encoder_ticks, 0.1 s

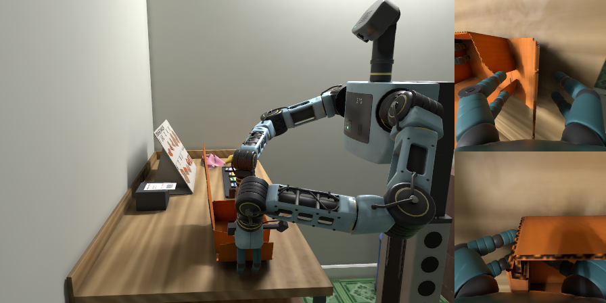R joints 71 18 -97 82 73 -75 -24, 461 -33 -4, 0 1 -100, -3 100 1, 28, tips 19 -22 109, 19 22 109, -19 22 109, -19 -22 109. L joints 24 44 -20 86 77 -89 -74, 483 265 47, 2 -50 -86, -2 86 -50, 72, tips 19 44 131, 19 -44 131, -19 -44 131, -19 44 131. Torso joints 754. Base. Camera 555 1059 490, -3 -98 -22, -100 4 -1
2854,2252,945,2981,2881,1197,1770,28,19,-22,109,19,22,109,-19,22,109,-19,-22,109,2325,2546,1817,3032,2924,1030,1200,72,19,44,131,19,-44,131,-19,-44,131,-19,44,131,754,0,0,2048

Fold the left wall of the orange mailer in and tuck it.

2843,2239,936,2957,2875,1204,1766,37,19,-22,108,19,31,115,-19,26,113,-19,-22,109,2329,2537,1807,3028,2912,1036,1204,73,19,43,131,19,-45,131,-19,-44,131,-19,44,131,753,0,0,2048
